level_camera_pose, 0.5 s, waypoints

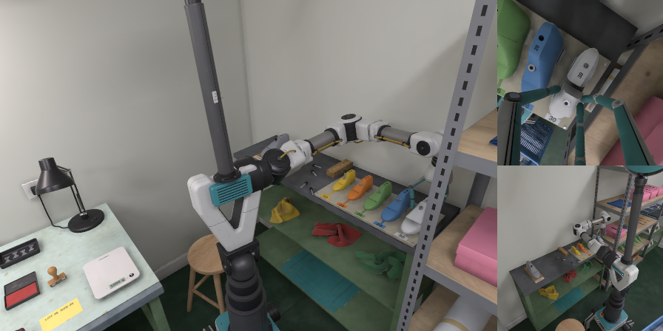R 582 754 887, -1 100 2, 63 2 -78, 33, tips 0 -51 199, 6 4 200, -8 5 200. Base. Camera 813, -4 49 87, 100 9 0
R646688472499600502563502422033t500500500i500500500m500500500 B500500500

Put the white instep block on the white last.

R645689472499600502563502422018t500508500i498497499m504493497
